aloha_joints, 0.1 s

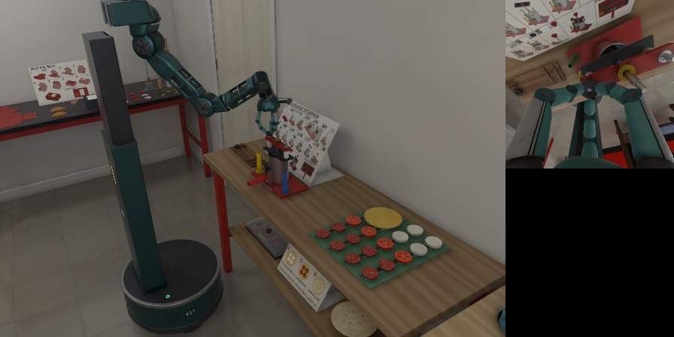R joints 44 36 85 42 -108 118, 477 -286 239, 0 0 -100, -80 -60 0, 22, tips 0 -19 152, 17 10 152, -17 10 153. Torso joints 782. Base. Camera -345 -1714 906, 40 79 -46, 88 -48 -5
[0.764, 0.636, 1.487, 0.726, -1.890, 2.054, 0.15, 0.000, -0.019, 0.152, 0.017, 0.010, 0.152, -0.017, 0.010, 0.153, 0.782, 0.000, 0.000, 0.000]

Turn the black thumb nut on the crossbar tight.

[0.767, 0.663, 1.414, 0.759, -1.951, 1.908, 0.15, 0.000, -0.020, 0.152, 0.016, 0.010, 0.152, -0.016, 0.010, 0.153, 0.781, 0.000, 0.000, 0.000]
